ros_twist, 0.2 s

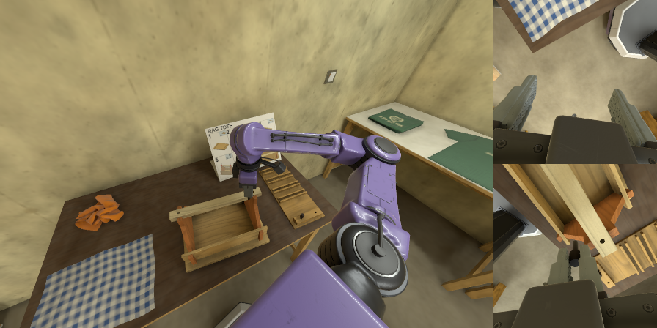R 372 -261 280, 0 -1 -100, 74 -67 0, 15. L 330 400 300, 0 0 -100, -77 -64 0, 94. Base. Head -38 44. Camera 115 -51 726, 57 -44 -69, -61 -79 0

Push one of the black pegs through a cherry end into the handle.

right_twist: {linear: {x: 0.104, y: 0.209, z: 0.039}, angular: {x: 0.00, y: 0.00, z: 0.00}}
right_gripper: {position: 0.001}
left_twist: {linear: {x: 0.000, y: 0.000, z: 0.000}, angular: {x: 0.00, y: 0.00, z: 0.00}}
left_gripper: {position: 0.094}
cmd_vel: {linear: {x: 0.000, y: 0.000}, angular: {z: 0.00}}
head: {pan: 0.00, tilt: 0.00}
